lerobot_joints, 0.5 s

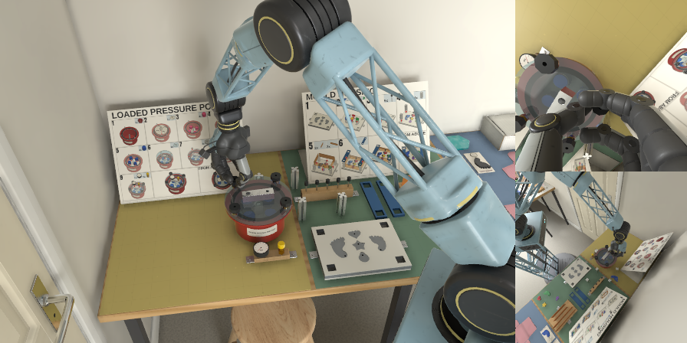R joints 6 46 -19 92 19 45 -15, 747 -238 147, 0 0 -100, 95 -30 0, 28, tips 0 -27 176, 30 -21 143, 0 24 177, -30 -20 144. Torso joints 560. Camera 137 536 974, 43 -64 -64, -85 -53 -4
{"j1.pos": 6.2, "j2.pos": 45.7, "j3.pos": -18.8, "j4.pos": 92.3, "j5.pos": 18.9, "j6.pos": 45.2, "j7.pos": -15.5, "grip.pos": 18, "thumb_x.pos": 0.0, "thumb_y.pos": -27.0, "thumb_z.pos": 176.2, "index_x.pos": 30.3, "index_y.pos": -20.5, "index_z.pos": 142.9, "middle_x.pos": 0.0, "middle_y.pos": 23.9, "middle_z.pos": 177.4, "ring_x.pos": -30.3, "ring_y.pos": -20.1, "ring_z.pos": 143.6, "t1.pos": 560.2}

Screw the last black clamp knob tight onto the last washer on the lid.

{"j1.pos": -2.4, "j2.pos": 48.7, "j3.pos": -31.8, "j4.pos": 92.2, "j5.pos": 31.7, "j6.pos": 48.7, "j7.pos": 31.7, "grip.pos": 7, "thumb_x.pos": 0.0, "thumb_y.pos": -24.3, "thumb_z.pos": 174.7, "index_x.pos": 30.3, "index_y.pos": -20.7, "index_z.pos": 143.0, "middle_x.pos": 0.0, "middle_y.pos": 15.5, "middle_z.pos": 177.3, "ring_x.pos": -30.3, "ring_y.pos": -20.1, "ring_z.pos": 144.1, "t1.pos": 559.9}
